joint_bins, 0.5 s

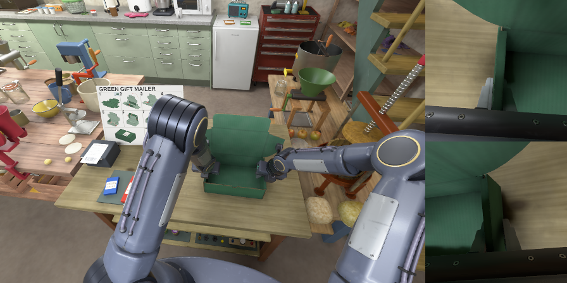R joints 4 51 12 99 -51 22 44, 542 -103 33, 28 22 -94, 6 -98 -21, 21. L joints -31 56 -31 107 -21 3 37, 528 133 22, 40 2 -91, 6 -100 0, 9. Torso joints 527. Base. Head 11 47. Camera 51 15 741, 67 14 -73, 20 -98 0

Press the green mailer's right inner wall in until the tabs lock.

127 127 126 130 127 125 130 75 128 128 128 128 128 128 128 19 128 128 128 128 128 128
